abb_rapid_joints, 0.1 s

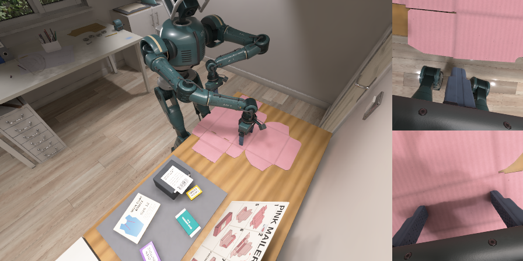R joints 81 7 -96 51 84 -74 34, 603 -53 836, 11 2 -99, 19 -98 0, 100. L joints 90 16 -113 135 60 -83 127, 278 46 854, 28 2 -96, 5 -100 0, 0. Torso joints 374. Base. Camera 902 -661 1621, -50 42 -76, 66 75 -1
T_ROB_R: MoveAbsJ [81.3,7.4,-96.1,51.1,83.9,-73.6,34.5], vmax, fine, tool0;
T_ROB_R: g_MoveTo 99.9;
T_ROB_L: MoveAbsJ [90.3,16.0,-113.1,135.0,60.1,-83.3,126.6], vmax, fine, tool0;
T_ROB_L: g_MoveTo 0.0;
Set_torso [374.0];
Set_base [0.0,0.0,0.0];

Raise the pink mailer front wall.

T_ROB_R: MoveAbsJ [81.5,7.1,-97.1,50.7,84.8,-73.0,34.2], vmax, fine, tool0;
T_ROB_R: g_MoveTo 100.0;
T_ROB_L: MoveAbsJ [89.7,11.4,-113.2,132.8,58.6,-84.4,127.9], vmax, fine, tool0;
Set_torso [372.4];
Set_base [0.0,0.1,0.0];
